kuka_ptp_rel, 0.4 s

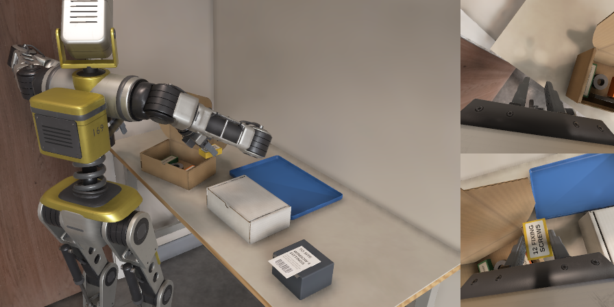R joints 46 48 -77 139 20 -112 107, 356 -213 133, 53 -32 -79, -52 -85 0, 44. L joints 93 55 -115 134 51 -68 79, 379 178 133, 39 -5 -92, -17 -99 -2, 31. Torso joints 461. Base. Camera -962 -825 865, 82 33 -46, 38 -93 1

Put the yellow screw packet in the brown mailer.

R: PTP_REL {A1 2.10, A2 -6.98, A3 -5.27, A4 -0.30, A5 -2.99, A6 1.48, A7 -5.57}
R: GRIP(41.0)
L: PTP_REL {A1 -0.14, A2 0.01, A3 -0.09, A4 -0.07, A5 -0.19, A6 0.12, A7 0.02}
SET_torso({t1 0.9})
